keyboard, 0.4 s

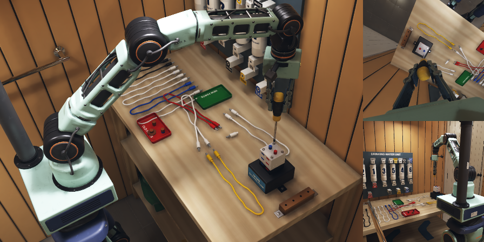R 206 874 927, 0 100 0, -96 0 27, 28. Base. Camera 2037, -6 70 71, 100 9 0

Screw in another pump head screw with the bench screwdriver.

> d1 f3 q46 x28
